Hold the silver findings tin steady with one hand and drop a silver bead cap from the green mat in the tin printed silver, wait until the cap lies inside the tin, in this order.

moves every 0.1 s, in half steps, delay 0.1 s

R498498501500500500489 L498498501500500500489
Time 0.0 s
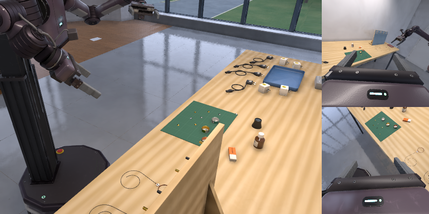C531 R444593429556573540544514412110e334557420 L478570566522507403404484477110e392590652

R512502507 L502506492502498499500
R536508515499500498478 L510518475504496500478
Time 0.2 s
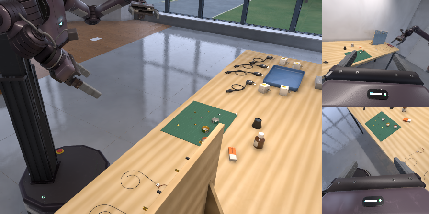C531 R445593429556573540544514411110e334557420 L478570566522507403404484477110e392590652

R562514522 L519530455508494502500
R585520529497500499475 L529542441510490501477
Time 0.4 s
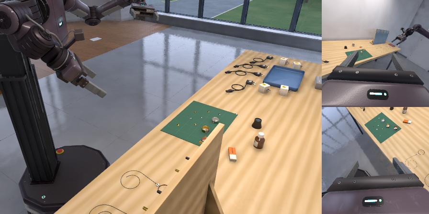C531 R450594431556573539545514412096e337557418 L480572563524509403405484475093e393591651

R595522534496502498500e584496458 L532548432511488502500
R596524535496502498489e592496462 L532550432511488502490
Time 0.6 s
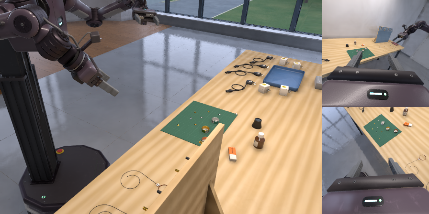C531 R461597434556573539545513411078e345556413 L483578555528514405406485470077e396592649

R595522537496502498500e595490470 L529550434511488502500
R595524537495502496489e598486475 L528550437512488500489
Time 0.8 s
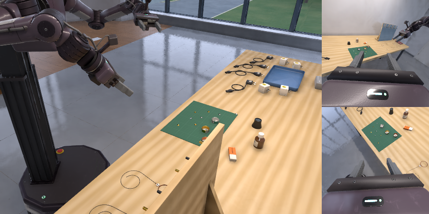C531 R472600438556574538544512411067e355556409 L487584547532518407407485466067e400595645

R595526537e602488482 L528552437513488501500
R595528537498502497489 L531552437513488501489
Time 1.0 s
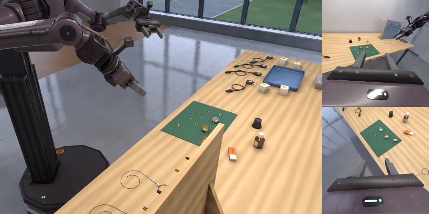C531 R482603442557574536544510411056e365554406 L491589540535522409409486461056e403597641

R596528535495502496500 L531554437513488501500
R595530537 L529554438511488502500
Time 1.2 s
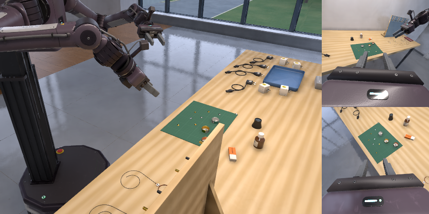C531 R493607446558574535544509410045e377553405 L494595533539527412411488457045e407598636

R592532536496500498500 L529556441510488501500
R591534534 L530558443512488500500
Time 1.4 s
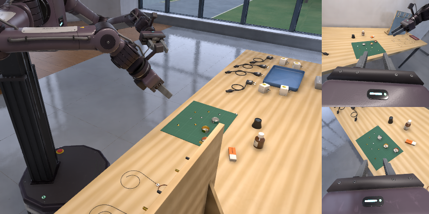C531 R504610450558574534544507410045e388552406 L498602526542531415413489453045e411600631

R593536533497502495500 L530560443513488501500
R591540534 L528560444511488502500
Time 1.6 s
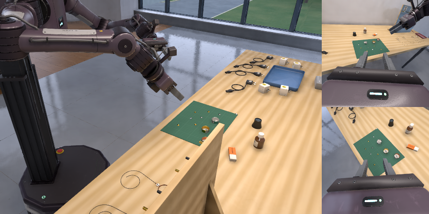C531 R515614453559574534544506410045e399552408 L502608519546535418415491448045e413602625

R588546534496502498500e599506546 L528562447511488502500
R588548534496502498500 L527566449513488501500
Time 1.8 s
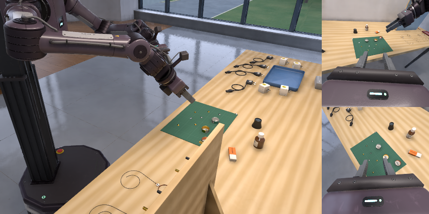C531 R525620457560573533543505410045e409553412 L505615512549539422417493444045e416603619

R584552531495502496500 L527568454513488501500e516508435
R577562531 L528570456512488500500
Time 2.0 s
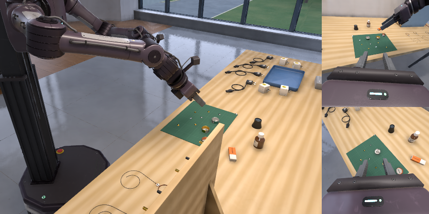C531 R535625461560573532543504410045e420553418 L508623507552543426420495441045e418603613

R564562525496502498500 L524568463510488501500
R548562519 L519560474508490502500
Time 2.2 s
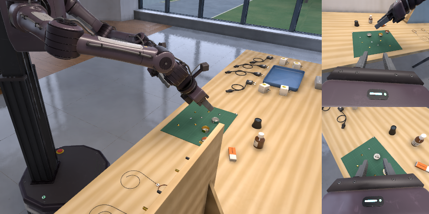C531 R543633464560574530543502410045e429556425 L511631501555546430422497437045e419604606

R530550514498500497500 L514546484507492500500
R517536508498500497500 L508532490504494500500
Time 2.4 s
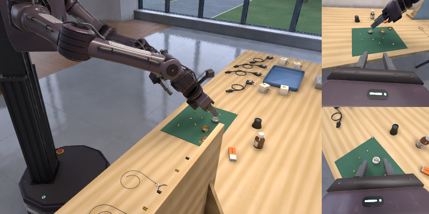C531 R548640466561574530542501409045e434560431 L514637499556549433424499435045e420604601

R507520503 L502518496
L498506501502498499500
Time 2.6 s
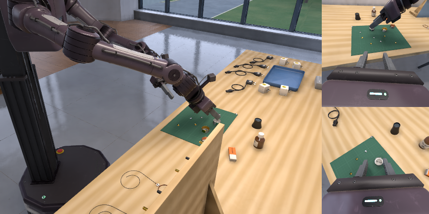C531 R550643466561573529543501410045e437562435 L515641498558550435425500433045e421604599

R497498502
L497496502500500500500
